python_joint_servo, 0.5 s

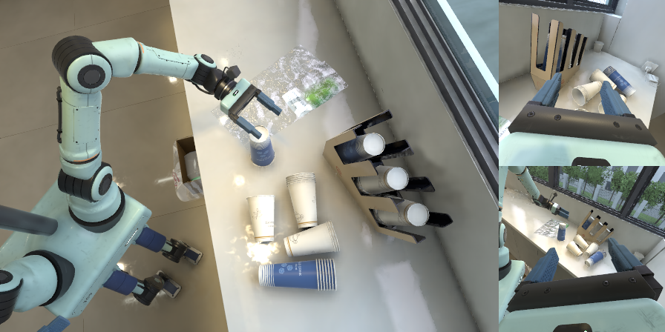R joints -8 -17 -13 129 65 69 38, 265 -70 396, 23 96 -16, 89 -14 43, 94. L joints 105 10 37 109 83 66 42, 296 544 248, 96 -11 -26, -12 -99 -2, 74. Torso joints 321. Camera 545 213 1009, -27 25 -93, 84 53 -10
right.servo_j([-0.139, -0.290, -0.219, 2.244, 1.127, 1.203, 0.665])
right.gripper.move(0.094)
left.servo_j([1.828, 0.177, 0.639, 1.910, 1.453, 1.146, 0.742])
left.gripper.move(0.074)
torso.move(0.321)

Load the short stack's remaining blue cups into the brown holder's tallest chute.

right.servo_j([-0.139, -0.290, -0.220, 2.243, 1.127, 1.203, 0.665])
left.servo_j([1.908, 0.405, 0.578, 2.011, 1.493, 1.375, 0.425])
